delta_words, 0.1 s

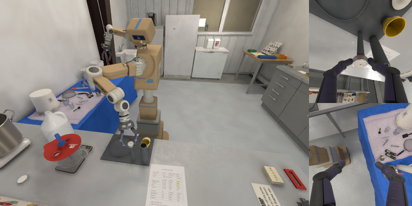R -534 380 1448, -17 92 -35, -89 0 45, 75, tips 0 -46 146, 0 45 147. L -150 634 508, 18 89 -41, 91 0 40, 33, tips 0 25 145, 0 -25 146. Base. Camera 807, -1 56 83, 100 1 0

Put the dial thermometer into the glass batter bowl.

R right 0 tipaway 0 close 1t500500500i500500500 L up 2 close 15t500484494i500523492 B500500500
